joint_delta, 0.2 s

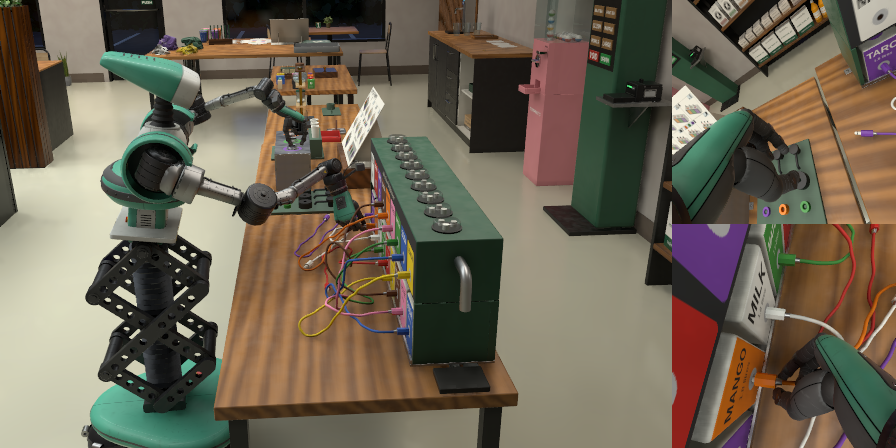R joints 71 2 -60 60 27 -94 164, 660 -6 59, 58 33 -74, -18 -84 -52, 0, tips 14 37 123, 16 58 125, 7 44 69, -10 40 61, -21 40 55. L joints 99 83 -69 123 73 -84 49, 472 328 264, 0 1 -100, -98 -18 0, 13, tips 15 -27 124, 15 -67 126, 7 -44 74, -10 -40 66, -21 -39 59. Torso joints 227. Base. Camera 308 -2095 875, 12 93 -36, 99 -13 -2

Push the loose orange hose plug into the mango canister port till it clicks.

R491513499520496505500515t502490501i499510500m500500503r500500505l500500502 L500499500499500499500499t500500500i500500499m500500500r500500499l500500499 B500500500
